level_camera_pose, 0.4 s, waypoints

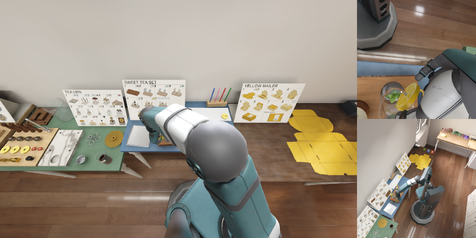R -91 649 298, 36 80 48, -48 60 -64, 42, tips 15 8 124, 15 86 125, 6 43 74. Base. Head 44 57. Camera 792, 0 84 54, 100 0 0
R477662324536580548452560436042t500500500i500500500m500500500 B500500500 E500500

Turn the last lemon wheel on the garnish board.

R478646322537580548449560438043t500500501
